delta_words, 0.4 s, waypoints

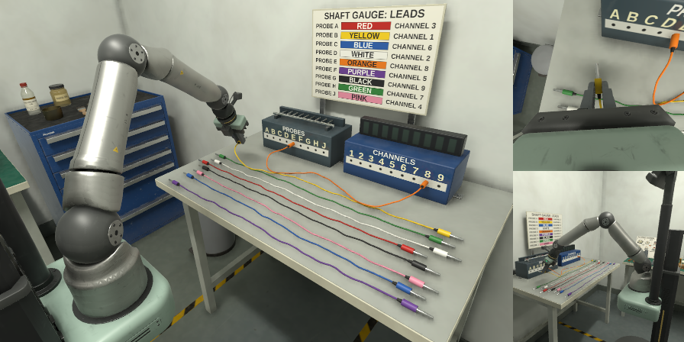R -97 467 1124, 23 87 44, 88 0 -47, 12. Base. Camera 557, -4 47 88, 100 7 0

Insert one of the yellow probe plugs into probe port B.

R right 25 down 7 near 24 cw 16 close 12 B500500500
